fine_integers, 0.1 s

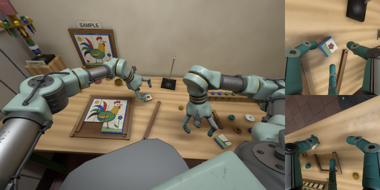R 233 -349 100, -36 -14 -92, 89 26 -38, 77, tips 0 -46 147, 40 23 147, -41 24 147. L 558 -217 74, 3 -54 -84, 5 -84 54, 77, tips 0 46 147, 40 -24 147, -41 -24 147. Base. Head -21 47. Camera 100 -32 570, 63 -24 -73, -36 -93 0
23349,-34885,10050,-17268,-23175,4905,7693,0,-4633,14655,3987,2299,14682,-4072,2356,14669,55764,-21731,7395,25686,728,200,7745,0,4627,14664,4040,-2355,14678,-4084,-2352,14694,0,0,0,-3675,8196

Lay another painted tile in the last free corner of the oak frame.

21318,-37850,9504,-17928,-22420,4785,7658,0,-4597,14618,3952,2288,14678,-4037,2346,14666,55503,-23157,6547,25659,733,250,7695,0,4572,14637,3944,-2266,14676,-4027,-2337,14709,0,3,1,-3671,8197
